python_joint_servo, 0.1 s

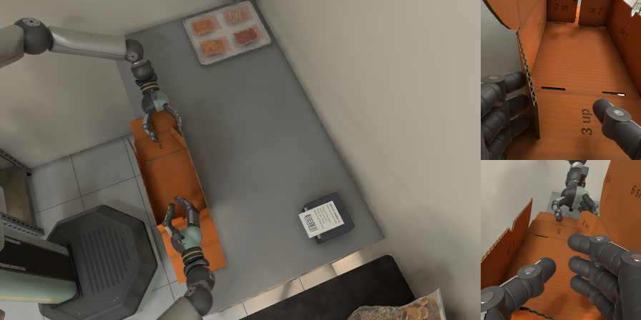R joints 28 46 -52 82 -46 44 92, 480 -92 854, 3 99 -13, 96 1 28, 11, tips 0 -14 144, 23 15 146, 0 15 146, -23 15 146. L joints 48 45 -74 61 -53 52 100, 527 176 801, -2 -94 -35, -100 2 0, 60, tips 0 40 145, 23 -40 147, 0 -38 147, -23 -38 146. Torso joints 747. Base. Camera 546 -430 1929, 14 35 -93, 92 -39 0
right.servo_j([0.492, 0.804, -0.903, 1.429, -0.807, 0.776, 1.610])
right.gripper.move(0.011)
right.move_thumb(0.000, -0.014, 0.144)
right.move_index(0.023, 0.015, 0.146)
right.move_middle(0.000, 0.015, 0.146)
right.move_ring(-0.023, 0.015, 0.146)
left.servo_j([0.840, 0.780, -1.286, 1.056, -0.926, 0.908, 1.739])
left.gripper.move(0.060)
left.move_thumb(0.000, 0.040, 0.145)
left.move_index(0.023, -0.040, 0.147)
left.move_middle(0.000, -0.038, 0.147)
left.move_ring(-0.023, -0.038, 0.146)
torso.move(0.747)
base.move(0.000, 0.000, 0.000)

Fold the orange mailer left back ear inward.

right.servo_j([0.480, 0.783, -0.922, 1.383, -0.784, 0.811, 1.552])
right.gripper.move(0.014)
right.move_thumb(0.000, -0.018, 0.145)
right.move_ring(-0.023, 0.016, 0.146)
left.servo_j([0.744, 0.833, -1.199, 1.205, -0.890, 0.825, 1.784])
left.move_thumb(0.000, 0.039, 0.145)
left.move_index(0.023, -0.038, 0.147)
left.move_ring(-0.023, -0.037, 0.147)
